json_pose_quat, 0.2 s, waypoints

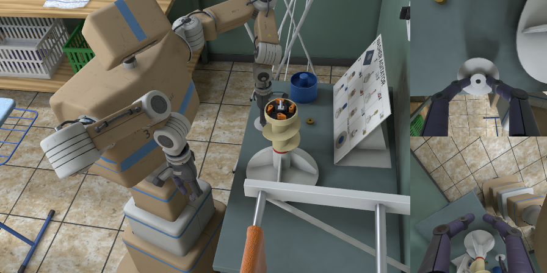R 300 -199 347, 0 0 -100, -96 27 0, 14, tips 0 -15 146, 0 15 147. L 243 372 70, 1 -1 -100, 29 -96 1, 27, tips 0 21 146, 0 -22 146. Base. Camera 814 -750 1325, -42 55 -72, 86 50 -13
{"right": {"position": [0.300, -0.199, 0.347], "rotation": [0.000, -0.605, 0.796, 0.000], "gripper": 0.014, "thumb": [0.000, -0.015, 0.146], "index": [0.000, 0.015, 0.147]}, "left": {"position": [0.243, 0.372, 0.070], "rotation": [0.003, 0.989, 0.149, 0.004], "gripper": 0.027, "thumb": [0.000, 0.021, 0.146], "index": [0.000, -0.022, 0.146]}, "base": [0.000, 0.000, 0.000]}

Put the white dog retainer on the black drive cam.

{"right": {"rotation": [0.001, -0.605, 0.796, 0.001], "thumb": [0.000, -0.016, 0.146], "index": [0.000, 0.015, 0.146]}, "left": {"position": [0.267, 0.365, 0.133], "rotation": [0.001, 0.989, 0.149, 0.001], "gripper": 0.012, "thumb": [0.000, 0.010, 0.142], "index": [0.000, -0.006, 0.141]}}
